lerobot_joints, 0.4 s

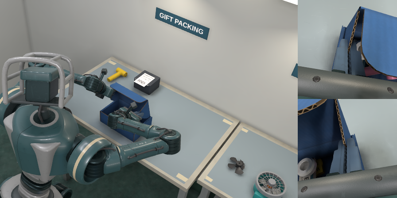R joints 89 33 -107 124 15 -90 106, 517 -100 147, 91 -5 -42, -7 -100 -2, 2. L joints 84 35 -85 115 43 -86 82, 530 102 160, 69 1 -72, 3 -100 1, 2. Torso joints 343. Base. Camera -525 -781 1312, 65 40 -65, 59 -81 9
{"right_j1.pos": 89.1, "right_j2.pos": 32.7, "right_j3.pos": -106.6, "right_j4.pos": 123.8, "right_j5.pos": 15.0, "right_j6.pos": -89.6, "right_j7.pos": 106.4, "right_grip.pos": 2, "left_j1.pos": 83.9, "left_j2.pos": 35.2, "left_j3.pos": -84.7, "left_j4.pos": 115.5, "left_j5.pos": 43.0, "left_j6.pos": -86.3, "left_j7.pos": 81.6, "left_grip.pos": 2, "t1.pos": 343.1, "forward.pos": 0.0, "left.pos": 0.0, "turn_left.pos": 0.0}

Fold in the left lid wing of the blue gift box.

{"right_j1.pos": 88.6, "right_j2.pos": 32.6, "right_j3.pos": -107.9, "right_j4.pos": 124.4, "right_j5.pos": 13.1, "right_j6.pos": -89.3, "right_j7.pos": 108.5, "right_grip.pos": 0, "left_j1.pos": 82.0, "left_j2.pos": 33.8, "left_j3.pos": -86.0, "left_j4.pos": 117.5, "left_j5.pos": 36.4, "left_j6.pos": -88.9, "left_j7.pos": 88.9, "left_grip.pos": 0, "t1.pos": 344.4, "forward.pos": 0.0, "left.pos": 0.0, "turn_left.pos": 0.0}
